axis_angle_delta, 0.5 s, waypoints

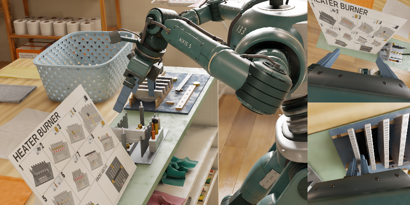R 461 -320 52, 0 0 -100, -13 -99 0, 11. L 386 336 313, 47 -3 -88, -7 -100 -1, 110. Base. Camera 88 1441 792, 19 -90 -40, -98 -18 -5

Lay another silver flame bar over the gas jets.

right position: -0.1 4.0 6.0; rotation: 0.00 -0.11 0.99 0.5; gripper: 0.0
